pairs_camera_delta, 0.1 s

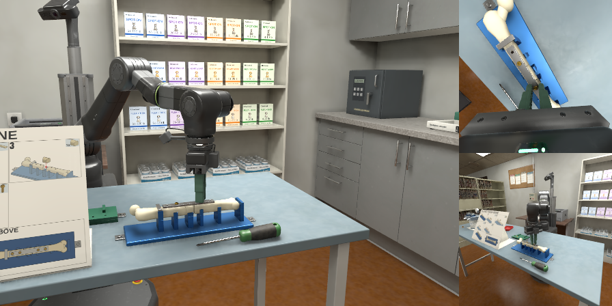R -71 107 887, -1 98 22, 11 -21 97, 13. Base. Camera 1227, 1 -98 -21

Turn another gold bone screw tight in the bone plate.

position x=+0 y=+0 z=+1 rotation rx=+0.0 ry=+0.1 rz=+0.0 grip=-13 | base forward=+0 left=+0 turn_left=+0.0
